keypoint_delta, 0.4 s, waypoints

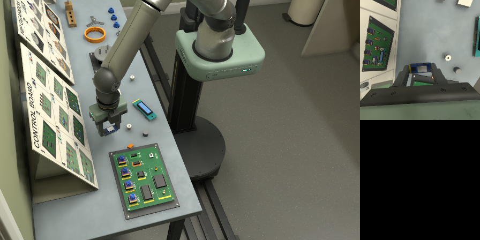R -119 1027 815, 0 100 0, 82 0 57, 51. Base. Camera 1087, 9 76 65, 99 -11 0

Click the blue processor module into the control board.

R562493405538500484462500518 B500500500
